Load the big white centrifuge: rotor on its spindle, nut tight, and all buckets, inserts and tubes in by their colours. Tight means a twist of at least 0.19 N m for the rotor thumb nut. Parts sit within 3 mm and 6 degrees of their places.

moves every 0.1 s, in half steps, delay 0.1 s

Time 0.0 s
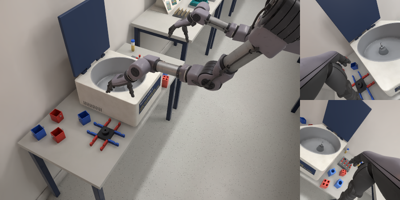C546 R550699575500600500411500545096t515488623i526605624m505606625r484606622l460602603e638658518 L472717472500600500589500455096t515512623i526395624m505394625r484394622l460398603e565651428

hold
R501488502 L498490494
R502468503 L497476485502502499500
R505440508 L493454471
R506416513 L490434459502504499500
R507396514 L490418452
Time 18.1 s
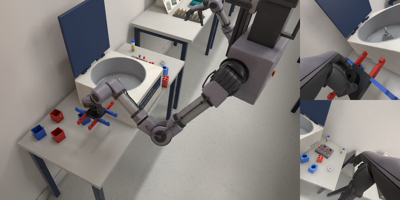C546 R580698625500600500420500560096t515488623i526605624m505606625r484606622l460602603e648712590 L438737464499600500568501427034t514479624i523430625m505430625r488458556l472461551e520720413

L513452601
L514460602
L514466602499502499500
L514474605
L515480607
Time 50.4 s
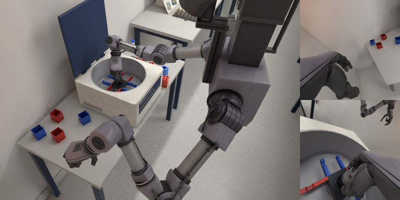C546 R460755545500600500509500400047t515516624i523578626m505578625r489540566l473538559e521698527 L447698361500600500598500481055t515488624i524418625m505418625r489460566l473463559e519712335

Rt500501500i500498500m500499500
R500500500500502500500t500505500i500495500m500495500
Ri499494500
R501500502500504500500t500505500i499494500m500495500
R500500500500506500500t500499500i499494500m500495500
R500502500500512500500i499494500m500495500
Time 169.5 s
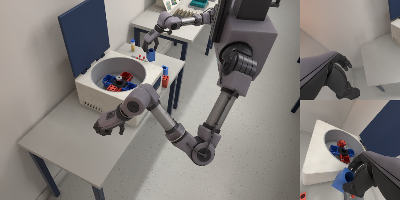C546 R507727584502600502408502460036t514521624i523572625m505572625r488541557l473539552e607685613 L468698395500600499600500491062t515492625i524415625m505415626r489460566l473462559e554701376

R431486469498524502500
R421494468500526500500
R414500462500530500500
R400508455500538500500
R390516449502542498500
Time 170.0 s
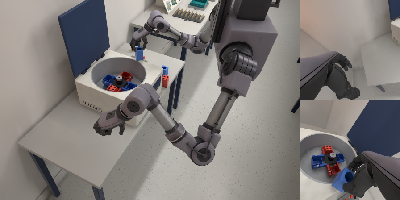C546 R487722575500600499401499485036t514521624i523572625m505572625r488542556l472540552e580717577 L468698395500600499600500491062t515492625i524415625m505415626r489460566l473462559e554701376

R388524448502542498500
R386532448504542500500
R386540448504542500500
R394548449502538500500
R404560455502534500500
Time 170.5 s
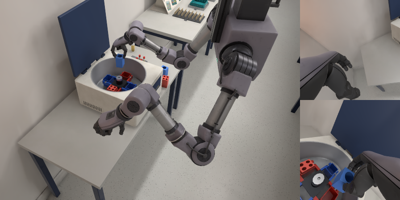C546 R454730561500600498404501528036t514521624i523572625m505572625r488542556l472540552e548711535 L468698395500600499600500491062t515492625i524415625m505415626r489460566l473462559e554701376

R426564466504526500500
R459556480504514502500
R484544491502508502500
R496526496t508546479r500501500l500501499
hold
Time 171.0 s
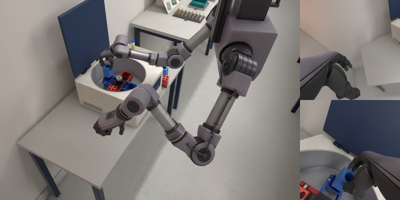C546 R441743555500600500411500545036t514521624i523572625m505572625r488542556l472540552e541706531 L468698395500600499600500491062t515492625i524415625m505415626r489460566l473462559e554701376

hold
R500502500
hold
hold
hold
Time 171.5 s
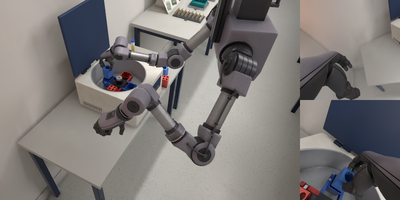C546 R440744554500600500411500545036t516521624i523572625m505572625r488543556l472541551e542706531 L468698395500600499600500491062t515492625i524415625m505415626r489460566l473462559e554701376

hold
R500504500498498500500
R500506500
R500508500496498500500
R498508500496496500500
R498510500
R500510500
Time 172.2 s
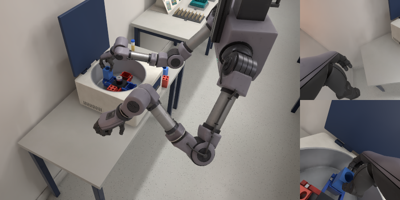C546 R440746554500600497410501543036t516521624i523572625m505572625r488543556l472541551e542706532 L468698395500600499600500491062t515492625i524415625m505415626r489460566l473462559e554701376

R500510500
R500510500
R502514500
R502518500
R502500500
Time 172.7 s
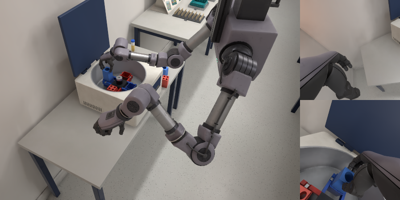C546 R440747554500600497410501543036t516521624i523572625m505572625r488543556l472541551e542706532 L468698395500600499600500491062t515492625i524415625m505415626r489460566l473462559e554701376

hold
hold
Rt505546479m500477491
hold
hold
R508512500500500504500
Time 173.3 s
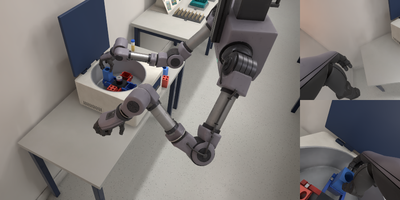C546 R440747554500600497410501543036t516521624i523572626m505572625r488543556l472541551e542706532 L468698395500600499600500491062t515492625i524415625m505415626r489460566l473462559e554701376

R514524501502500506500
R514534501
R512542499
R510548496
R512554497
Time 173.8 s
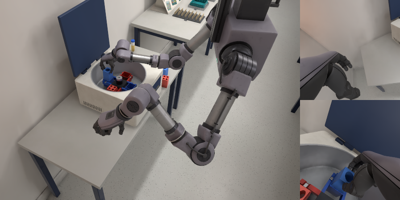C546 R440749555496600498410497543036t516521624i523572625m505572625r488543556l472541551e544708532 L468698395500600499600500491062t515492625i524415625m505415626r489460566l473462559e554701376

R514558497
R514560497
R514560497
R514560499
R514562499
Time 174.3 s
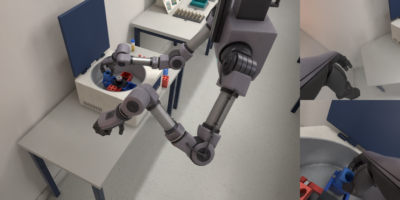C546 R440756555496600498410497543036t516521624i523572625m505572625r488543556l472541551e545709532 L468698395500600499600500491062t515492625i524415625m505415626r489460566l473462559e554701376

R514560499
R518560497
R522556497
R522548497
hold
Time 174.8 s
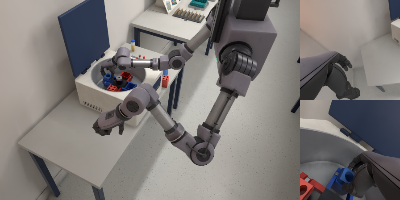C546 R440761555496600498410497543036t516521624i523572625m505572625r488543556l472541551e545709532 L467698395500600499600500491062t515492625i524415625m505415626r489460566l473462559e554701376

R518540497
R516530499
R512524499
R508516498
R506510498
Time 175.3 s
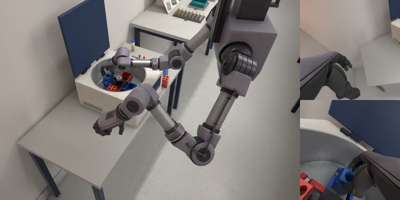C546 R440761555496600498410498543036t516521624i523572625m505572625r488543556l472541551e545709533 L468698395500600499600500491062t515492625i524415625m505415626r489460566l473462559e554701376

R502504500
R502504500
hold
hold
R500500500
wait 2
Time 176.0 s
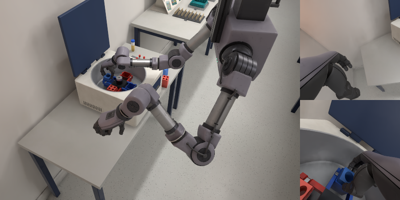C546 R440761555497600498410499543036t516521624i523572625m505572625r488543556l472541551e544708533 L468698395500600499600500491062t515492625i524415625m505415626r489460566l473462559e554701376

hold
R500500500
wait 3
R500504500t503534489i499482495m500483494
R502506500500498500500t501511498i500495499m500495499
Rt500499500i500501500m500501500
hold
Ri500501500m500501500
R502500498t500500499i500501500m500501500
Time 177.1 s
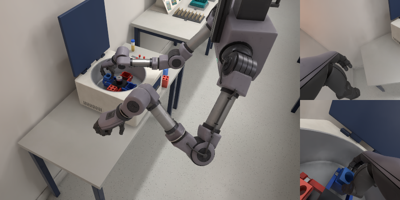C546 R440761555497600498409498542040t516518624i523573626m505573625r488543556l472541551e544708533 L468698395500600499600500491062t515492625i524415625m505415626r489460566l473462559e554701376

R502484500t500498500i500503500m500503500
R504462500t500493500i501507500m500507500r500499503l500499503
R518436503t500491501i501509500m500509500r500498506l500499504
R538418508500498500500i501509500m500509500r500497507l500499504
R567420515500496498500i500504500m500505500r500498506l500499505
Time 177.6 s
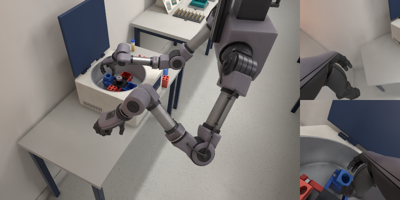C546 R442753555497600498409498542052t516513624i524580626m505580625r488542558l472540553e545709532 L468698395500600499600500491062t515492625i524415625m505415626r489460566l473462559e554701376

R591432522500496498500t499499500m500502500r500499504
R605446525500496498500r500500503l500499504
R611460525500494496500l500499502
R619468526500494496500
R619478526500494498500
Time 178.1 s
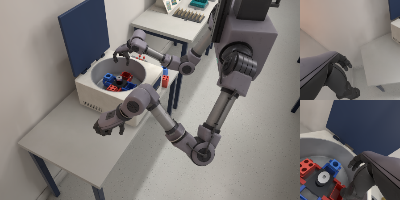C546 R467735560498600498408499538061t515509624i524585626m505585625r489540566l473538559e562719533 L468698395500600499600500491062t515492625i524415625m505415626r489460566l473462559e554701376

R623486528502494498500
R623494530502494496500
R621502528500494496500
R621512528
R619524528500496498500
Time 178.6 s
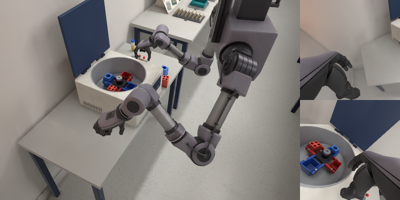C546 R503732569499600499406499533061t515509624i524585626m505585625r489540566l473538559e597727547 L468698395500600500600500491062t515492625i524415625m505415626r489460566l473462559e554701376

R617536528500494498500
R607552525500494498500
R595568521500494498500
R575588514
R550604510498496500500
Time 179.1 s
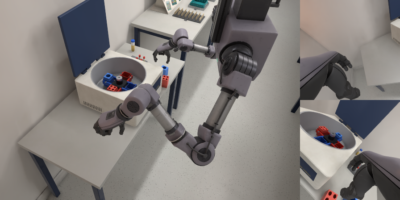C546 R530744575500600500404500528061t515509624i524585626m505585625r489540566l473538559e632714569 L468698395500600500600500491062t515492625i524415625m505415626r489460566l473462559e554701376

R526610505
R510602502
R502580500
R500552498
R500526500
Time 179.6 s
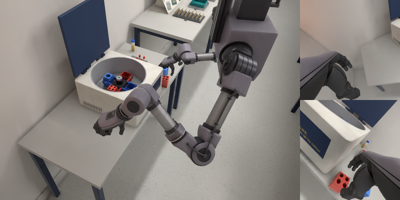C546 R537771576501600499404501527061t515509624i524585626m505585625r489540566l473538559e641712562 L468698395500600499600500491062t515492625i524415625m505415626r489460566l473462559e554701376

hold
hold
R498500500
hold
R500500500
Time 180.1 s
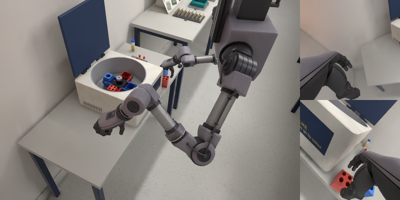C546 R537774576500600499404501527061t515509624i524585626m505585625r489540566l473538559e640713560 L468698395500600499600500491062t515492625i524415625m505415626r489460566l473462559e554701376

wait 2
R500508502502500500500t500502500i500499500m500498500
R498516502t500505500i500496500m500495500
R498520502t500505500m500495500
R500522502t500505500i500496500m500495500
R500516500t500504500i500495500m500495500
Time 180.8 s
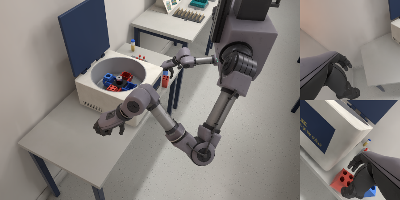C546 R537777577500600500404500527054t515513624i524582626m505581625r489540566l473538559e639714559 L468698395500600499600500491062t515492625i524415625m505415626r489460566l473462559e554701376

R500510500t500504500i500495500m500495500
Rt500504500i500495500m500495500
R500502500t500504500i499494500m500495500
Rt500504500i499494500m500495500
Rt500499500i499494500m500499500
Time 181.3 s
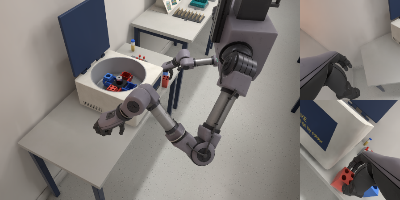C546 R537780577500600500404500527041t515518624i523574626m505573626r489540566l473538559e638715558 L468698395500600499600500491062t515492625i524415625m505415626r489460566l473462559e554701376

Rt501509499i500495499m500496499
Rt502529492i499487496m500488495r500500498l500500498
R500498500t505545482i498480493m500480491r500500497
R500484500t505547479i498477492m500478490l500500497
R500464500t506547479i498475492m500476490r500500497
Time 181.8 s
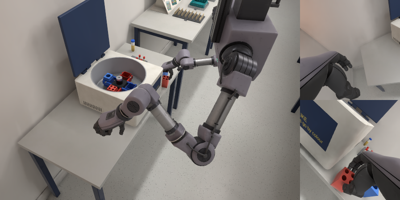C546 R537779577500600500404500527036t514521624i523572625m505572625r489540564l473538557e638715558 L468698395500600499600500491062t515492625i524415625m505415626r489460566l473462559e554701376

R500442500t506546480r500500497l500500498
R500422502l500500498
R500402502t507546479r500500497l500500498
R498390502502502500500
R492390502504516500500r500501497l500501498
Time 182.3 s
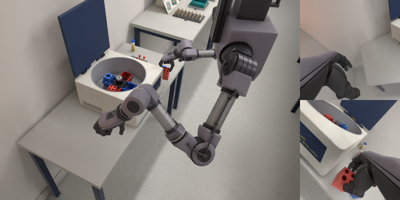C546 R537756577500600501404500527036t514521624i523572625m505572625r489540559l473538554e642709569 L468698395500600499600500491062t515492625i524415625m505415626r489460566l473462559e554701376

R482394501506530500500
R476412497510536492500
R472430493513538485500r500501499l500501498
R461418486507546488500
R451404486498552498500
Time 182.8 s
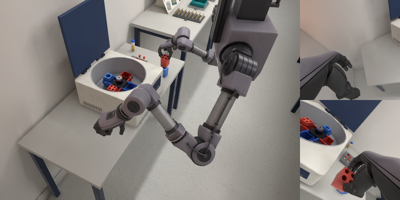C546 R532734577507599508416502555036t514521624i523572625m505572625r488541557l472539552e624722552 L468698395500600499600500491062t515492625i524415625m505415626r489460566l473462559e554701376

R435410487492552510500r500501499l500501499
R417426486489554515500
R397452487489558513500
R384478490492558508500
R382502490494560502500
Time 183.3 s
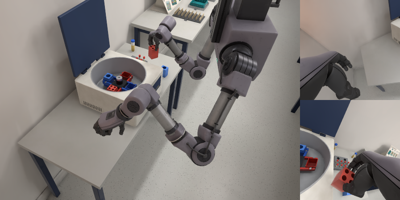C546 R509715573499600497455502589036t514521624i523572625m505572625r488543556l472540550e577724530 L468698395500600499600500491062t515492625i524415625m505415626r489460566l473462559e554701376

R385520484498562500500
R393536477502562498500
R403548475506558498500
R417560474506552500500
R431568477506548500500
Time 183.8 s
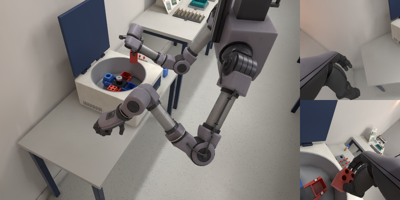C546 R478725567498600500515501599036t514521624i523572625m505572625r488543556l472540550e548710526 L468698395500600499600500491062t515492625i524415625m505415626r489460566l473462559e554701376

R445576483502544498500
R458578490496540498500t508546479
R478566497496528498500
R494546500498514500500
R500526498
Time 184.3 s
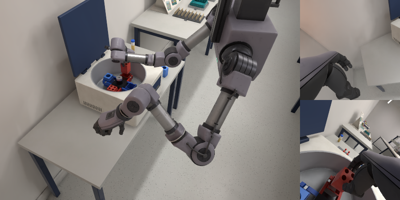C546 R469742564501600500543499590036t515521624i523572625m505572625r488543556l472540550e538702529 L468698395500600499600500491062t515492625i524415625m505415626r489460566l473462559e554701376

R500510500500502500500
hold
hold
hold
hold
R500502500498498502500
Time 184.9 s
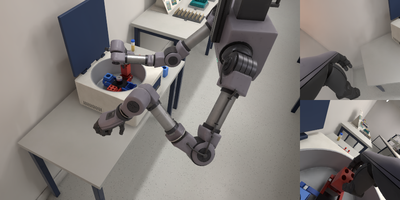C546 R469744564501600500545500589036t515521624i523572625m505572625r488543556l472540550e537702529 L468698395500600499600500491062t515492625i524415625m505415626r489460566l473462559e554701376

R500504500
R502506500498496502500
R502506500
R502508500500498502500
R500508500
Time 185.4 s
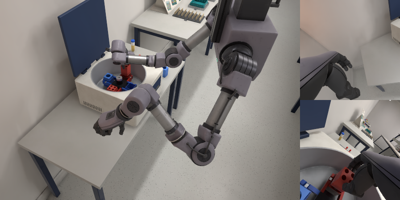C546 R469745564499600498543502590036t515521624i523572625m505572625r488543556l472540550e539703529 L468698395500600499600500491062t515492625i524415625m505415626r489460566l473462559e554701376

R500510498
R500510500
R500510500
R500514500
R500500500
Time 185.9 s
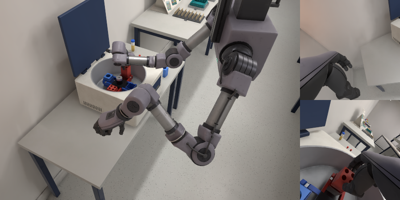C546 R469747564498600499542502591036t515521624i523572625m505572625r488543556l472540550e539704529 L468698395500600499600500491062t515492625i524415625m505415626r489460566l473462559e554701376

R502498498
hold
hold
hold
hold
R508512496500500502500
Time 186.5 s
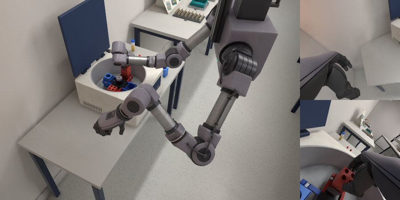C546 R469747564499600499542502591036t516521624i523572625m505572625r488543556l472540550e539704529 L468698395500600499600500491062t515492625i524415625m505415626r489460566l473462559e554701376

R514524495502500504500
R514532495t505546479m500477491
R512540497
R508542498
R508548496
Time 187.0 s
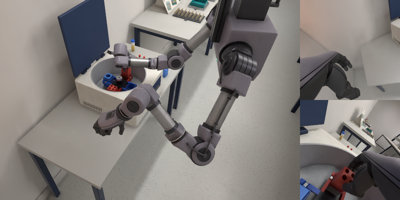C546 R470750564496600500542502591036t515521624i523572625m505572625r488543556l472540550e542706528 L468698395500600499600500491062t515492625i524415625m505415626r489460566l473462559e554701376

R510552496
R508552496
R510552496
R510552496
R512552497
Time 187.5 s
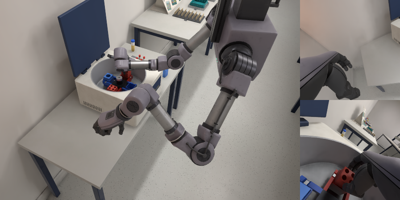C546 R470757564496600500543502590036t515521624i523572625m505572625r488543556l472540550e542706529 L468698395500600499600500491062t515492625i524415625m505415626r489460566l473462559e554701376

R512552497
R516552497
R520550495
R522546493
R522544493
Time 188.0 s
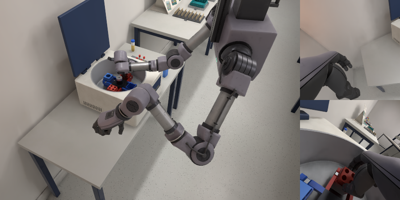C546 R469762565495600500543502590036t515520624i523571625m505570624r488543556l472540550e542706529 L467698395500600499600500491062t515492625i524415625m505415626r489460566l473462559e554701376

R518538493
R514530495
R510522494
R508514496
R504508496
R502504498
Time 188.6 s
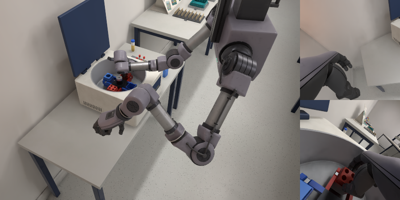C546 R469761564496600500543502590036t515520624i523571625m505571624r488543556l472540550e541705529 L468698395500600499600500491062t515492625i524415625m505415626r489460566l473462559e554701376

R500502498
hold
hold
R500500500
hold
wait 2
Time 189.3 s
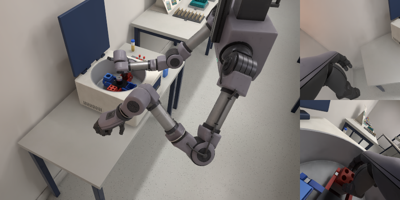C546 R469761564497600499542502591036t515520624i523571625m505571625r488543556l472540550e540705530 L468698395500600499600500491062t515492625i524415625m505415626r489460566l473462559e554701376

R500502500t505541484i498479493m500480492
R502504498t502518496i499491498m500491497
R502504498500498500500t501500500i500501500m500500501
Rt500499500m500501500
Ri500501500
R500502500t499500500i500501500m500501500
R500486500t500499500i500502500m500502500
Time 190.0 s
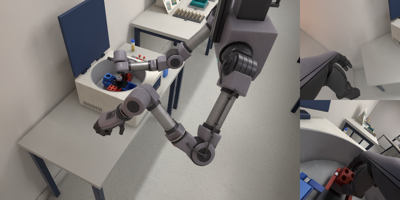C546 R470761564497600500542502591041t515517624i523573625m505573625r488543556l472540550e541705529 L468698395500600499600500491062t515492625i524415625m505415626r489460566l473462559e554701376

R502464500t500495500i501506500m500506500r500499502l500499502
R504438500500494500500t500492500i501509500m500509500r500499505l501498505
R510416502500488500500t500495500i501507500r500497506l501497506
R530406509500480500500t500498500i500503500m500503500r500498506l501498505
R551408515500474498500t500501500r500499505l500499504
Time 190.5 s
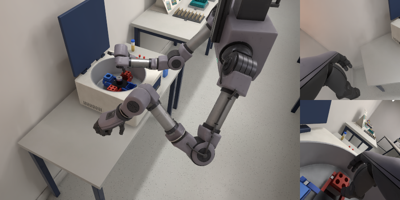C546 R471748564497600499537502593055t515511624i524581625m505581625r488541560l473538555e543707528 L468698395500600499600500491062t515492625i524415625m505415626r489460566l473462559e554701376

R577424524500470498500r500500504l500500503
R593444533498466500500
R604466535496466500500
R609482533498468498500
R611498527502472496500
